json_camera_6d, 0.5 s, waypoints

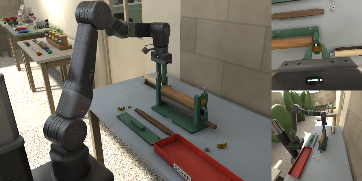R 128 -72 1281, 6 92 39, -52 -31 79, 29. Base. Camera 619, -6 -92 -40
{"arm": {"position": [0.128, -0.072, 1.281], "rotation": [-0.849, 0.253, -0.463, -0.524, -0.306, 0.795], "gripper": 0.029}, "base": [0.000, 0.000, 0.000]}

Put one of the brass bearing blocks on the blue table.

{"arm": {"position": [0.118, -0.144, 1.251], "rotation": [-0.849, 0.254, -0.463, -0.525, -0.306, 0.794], "gripper": 0.000}, "base": [0.000, 0.000, 0.000]}
